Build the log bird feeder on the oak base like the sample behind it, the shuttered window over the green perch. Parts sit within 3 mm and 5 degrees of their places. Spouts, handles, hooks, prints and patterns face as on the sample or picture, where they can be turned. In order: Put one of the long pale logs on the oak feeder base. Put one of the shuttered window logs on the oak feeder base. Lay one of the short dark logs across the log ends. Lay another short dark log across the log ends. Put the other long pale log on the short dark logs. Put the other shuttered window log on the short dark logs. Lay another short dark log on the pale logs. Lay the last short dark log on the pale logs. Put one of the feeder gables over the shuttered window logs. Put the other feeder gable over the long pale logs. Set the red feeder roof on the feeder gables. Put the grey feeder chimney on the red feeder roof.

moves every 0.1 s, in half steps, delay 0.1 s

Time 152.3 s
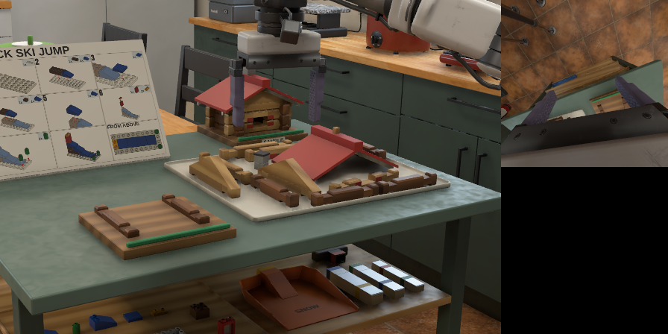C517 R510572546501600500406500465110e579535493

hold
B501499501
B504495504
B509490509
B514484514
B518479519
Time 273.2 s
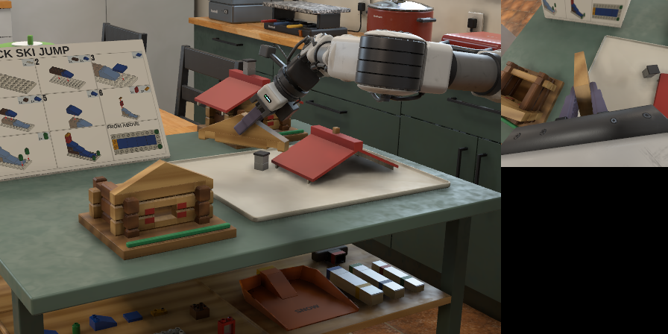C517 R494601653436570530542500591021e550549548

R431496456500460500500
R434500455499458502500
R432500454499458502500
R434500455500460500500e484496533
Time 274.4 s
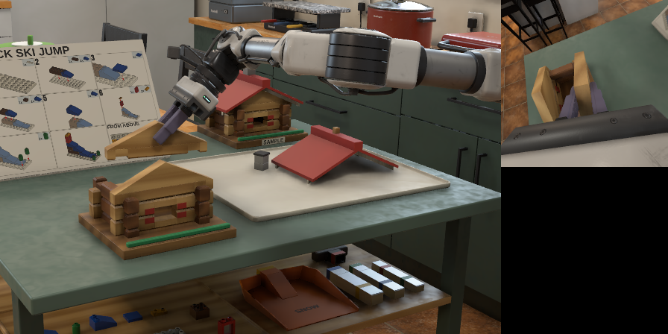C517 R454601625436571471459501591021e540550566

R466512476500478500500
R480514487499488502500
R492514495
R498514499
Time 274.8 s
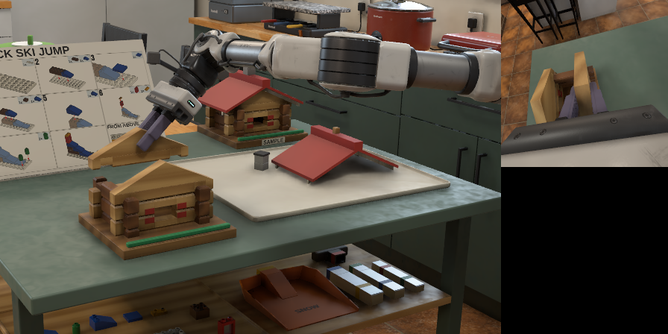C517 R448603621440570462447501585021e538553572

R501514498
hold
R500504500
hold
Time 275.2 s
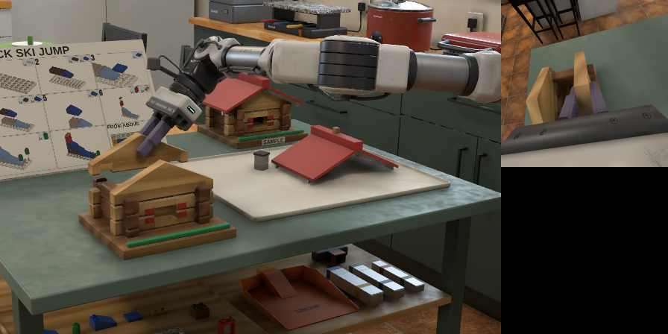C517 R448605621440570462447501585021e538554572

hold
R500504500
R500510500
R501516498
R500516500
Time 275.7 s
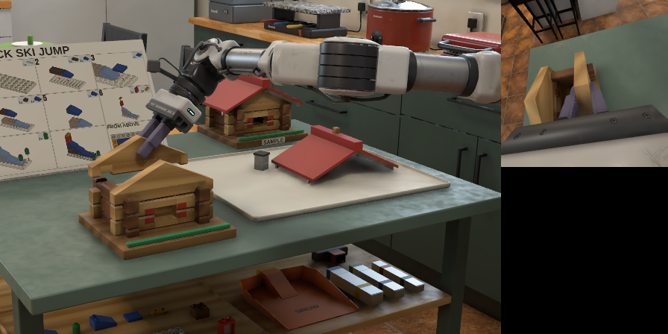C517 R448607621440570462447501585021e538555572

R500514500
R500512500
R500512500
R500510500
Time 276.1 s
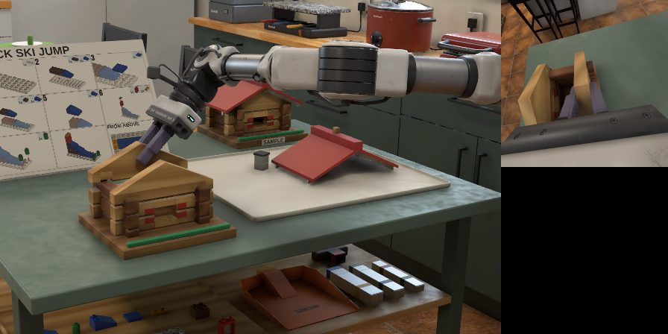C517 R448610621440570462447501585021e538556572

R500508500
R500508500
R500506500
R500504500
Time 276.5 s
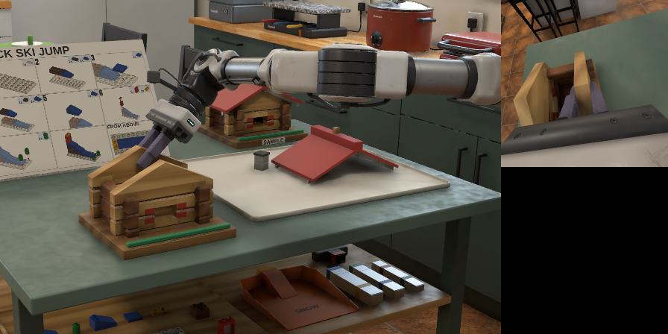C517 R448612621440570462447501585021e538557572

hold
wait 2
R500500500500498500519
hold
R500500500500500500500
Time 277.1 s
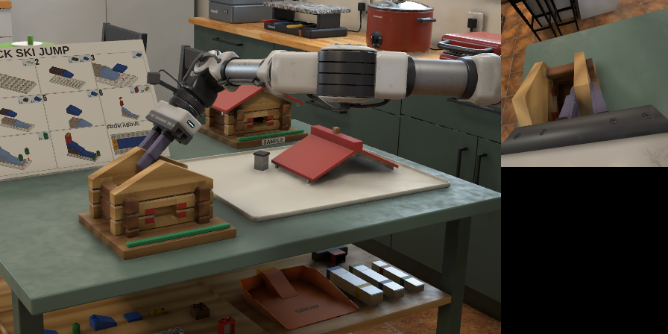C517 R448612621440570462447501585021e537558573

hold
hold
hold
hold
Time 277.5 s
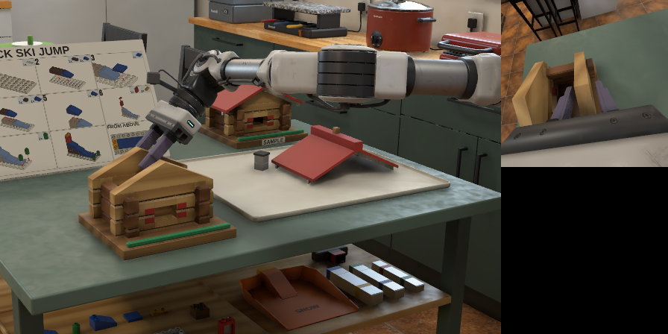C517 R448612621440570462447501585040e537558573

hold
R500498500
R500492500
R500478500
R502464501
R503450502
R507444504500502500500
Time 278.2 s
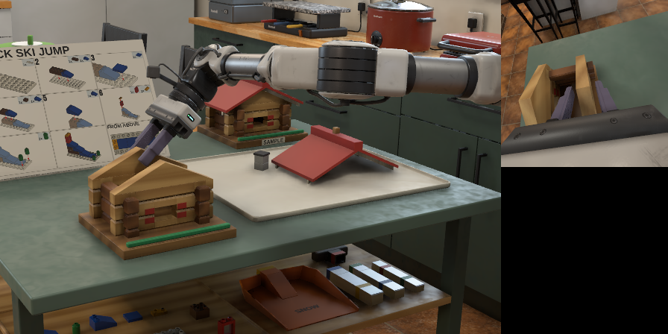C517 R448607621440570462447501585040e538554572

R516444515500508500500
R533456530500516500500
R553470550500526500500
R571484564500534500500
